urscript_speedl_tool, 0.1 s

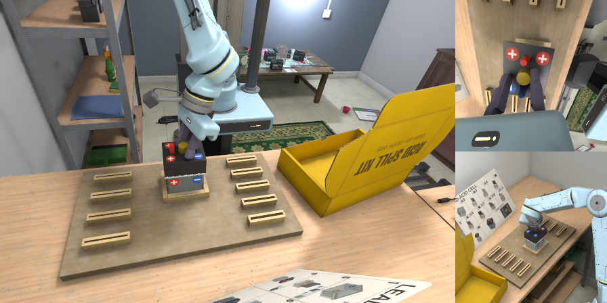R -71 359 459, -30 93 -20, -55 0 84, 34. Camera 513, 5 63 77, 100 -8 0

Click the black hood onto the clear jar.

speedl(in_tool([0.003, 0.003, -0.009, 0.00, 0.00, 0.00]), a=5)
rq_move(126)
